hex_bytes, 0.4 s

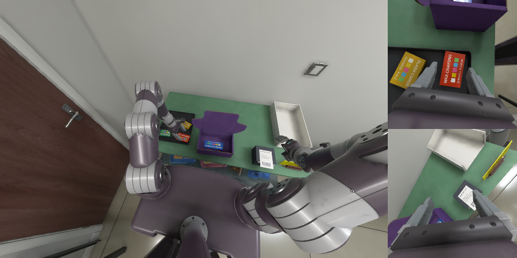R 443 579 251, 26 77 58, 57 36 -74, 94. L -86 816 452, 45 88 -15, -30 -1 -95, 71. Base. Camera 1707, 0 85 52, 100 0 0

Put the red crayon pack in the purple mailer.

8008008008008008000007F68078D48008008003E5800800800
